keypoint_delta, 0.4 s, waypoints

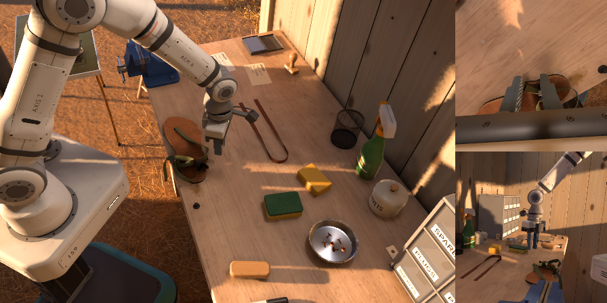R -18 776 682, 0 100 0, -24 0 -97, 24. Camera 1748, 0 76 65, 100 0 0

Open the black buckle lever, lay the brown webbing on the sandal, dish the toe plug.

R578506545560501531440500469
